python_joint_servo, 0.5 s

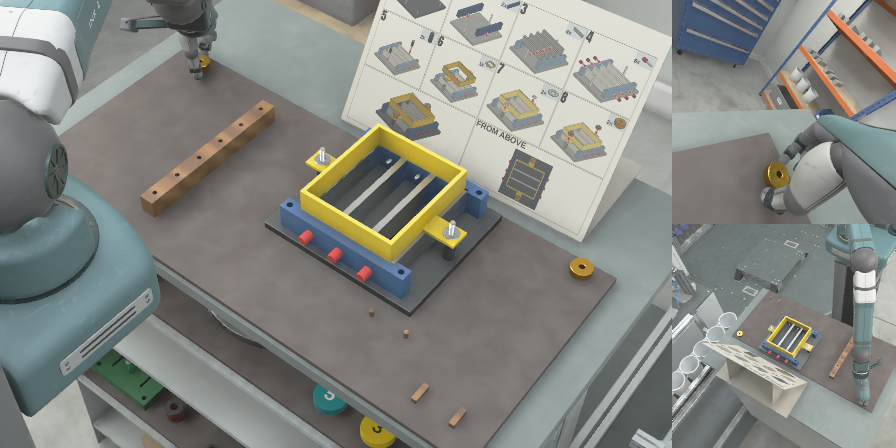R joints -32 75 71 -4 0, 632 368 26, 0 0 -100, 85 52 0, 21, tips 16 22 124, 16 71 126, 6 43 75. Torso joints 836. Base. Camera -243 -623 1079, 52 42 -74, 63 -78 0
arm.servo_j([-0.550, 1.317, 1.238, -0.064, -0.001])
arm.gripper.move(0.021)
arm.move_thumb(0.016, 0.022, 0.124)
arm.move_index(0.016, 0.071, 0.126)
arm.move_middle(0.006, 0.043, 0.075)
torso.move(0.836)
base.move(0.000, 0.000, 0.000)

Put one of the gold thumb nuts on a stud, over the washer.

arm.gripper.move(0.000)
arm.move_thumb(0.016, 0.030, 0.123)
arm.move_index(0.016, 0.060, 0.124)
arm.move_middle(0.006, 0.043, 0.073)
